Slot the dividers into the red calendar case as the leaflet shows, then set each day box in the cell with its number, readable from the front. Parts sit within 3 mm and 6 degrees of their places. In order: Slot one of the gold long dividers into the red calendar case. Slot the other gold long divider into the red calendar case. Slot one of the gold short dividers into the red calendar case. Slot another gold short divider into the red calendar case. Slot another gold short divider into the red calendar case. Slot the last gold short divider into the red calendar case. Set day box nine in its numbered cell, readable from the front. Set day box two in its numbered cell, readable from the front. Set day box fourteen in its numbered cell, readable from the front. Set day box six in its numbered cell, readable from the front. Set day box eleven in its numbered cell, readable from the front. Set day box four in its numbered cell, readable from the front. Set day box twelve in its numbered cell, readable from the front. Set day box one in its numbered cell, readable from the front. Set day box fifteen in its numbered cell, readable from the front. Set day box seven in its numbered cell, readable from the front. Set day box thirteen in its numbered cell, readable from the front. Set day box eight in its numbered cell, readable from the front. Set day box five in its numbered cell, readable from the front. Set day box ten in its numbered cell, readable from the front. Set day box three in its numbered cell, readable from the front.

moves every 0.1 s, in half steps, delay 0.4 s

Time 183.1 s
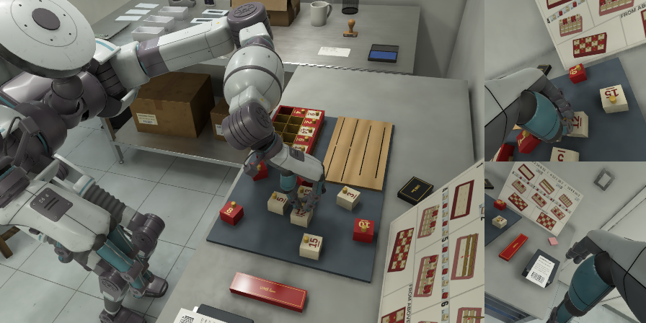C541 R433622337500600500593500463119t521486652i530630654m506630655e318629312 L518676415500600500400500498001t522453653i533432654m509431654e493613530

L510488603499544502500e481516644
L511498621499552502500t500494498e470530668
L510500627499556502500t501493498i500503499e458538671
L512500628499558502500e446544667
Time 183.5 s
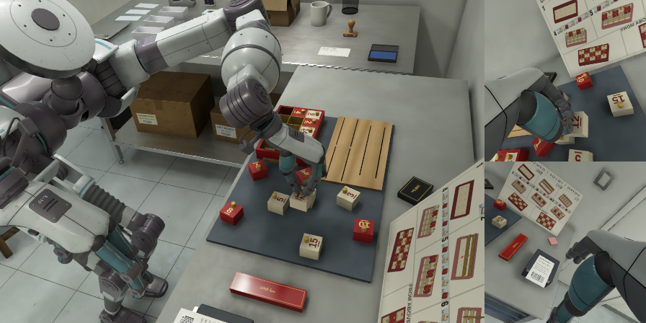C541 R432622337500600501593500463119t521486652i530630654m506630655e318629312 L518665419500600500400500505001t522453653i533432654m509431654e491607537

L512502628499558502500t500493498m500503499e439546650
L512502628499558502500t500493498i499503499e432550641
Re499494502 L512500628499558502500e429546624
L513502630499558502500e429542606
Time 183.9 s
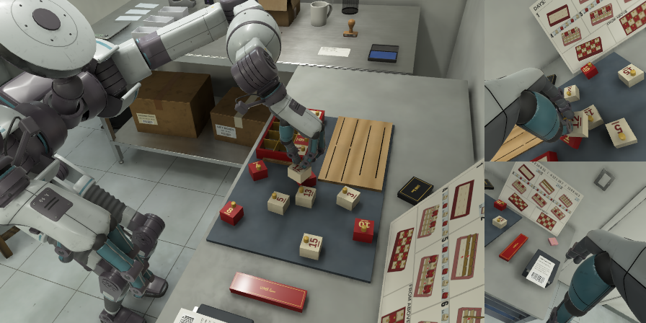C541 R433622337500600500593500463119t521486652i530630654m506630655e318629312 L521663442500600501408500540000t522452653i533432654m509431654e486612569

L513502629498556504500e433538588
L514500627498556504500e442534570
L512504621501556503500e452528554
L510512605501550503500e464522538
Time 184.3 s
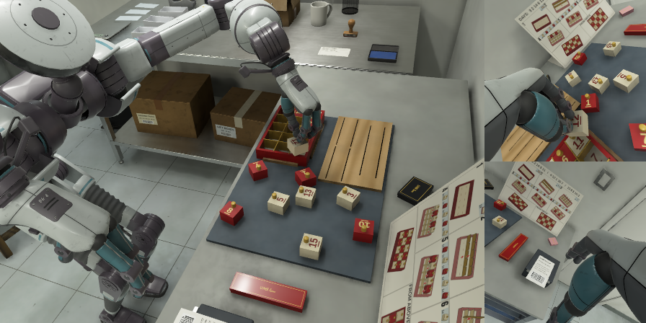C541 R433622337500600500593500463119t521486652i530630654m506630655e318628312 L523663472500600501437499577000t522451653i534433654m509431655e469624603

L507520581501540503500e477514524
L505522549501524503500e488512512
L505518522
L501510507t500495498
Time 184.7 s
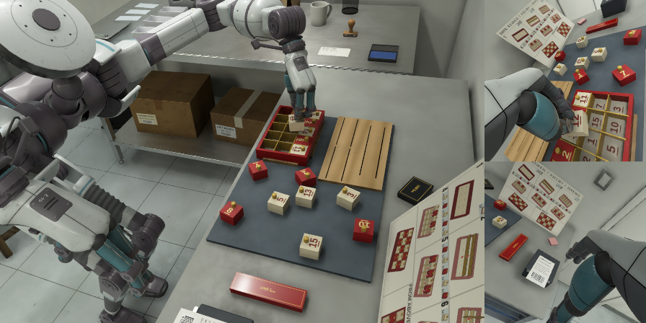C541 R433622337500600500593500463119t521486652i530630654m506630655e318628312 L525664495500600501467499595000t522451653i533432654m509431655e459629614

Lt500496499i500502500m500503499
L500500500502500501500
Li499502499
Lt500495499
